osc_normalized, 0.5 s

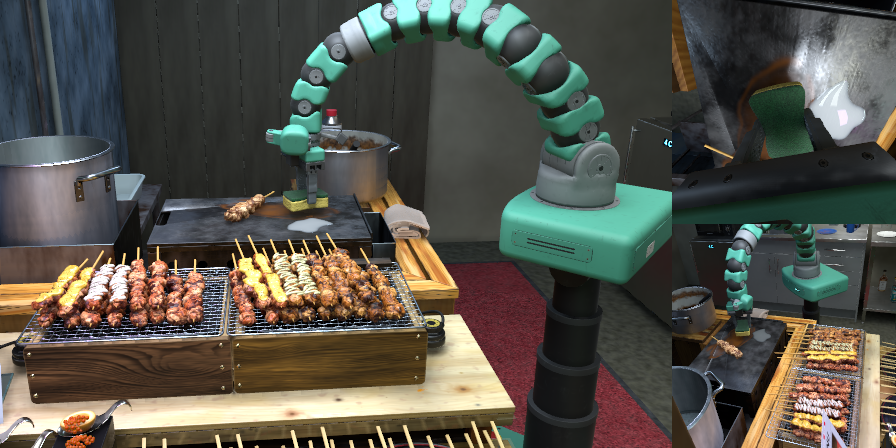R 577 282 164, 0 0 -100, -90 44 0, 52. Camera -431 1425 639, 59 -73 -34, -78 -63 1

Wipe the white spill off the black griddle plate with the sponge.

[-0.175, 0.108, -0.147, 0.000, 0.000, 0.000, 0.07]
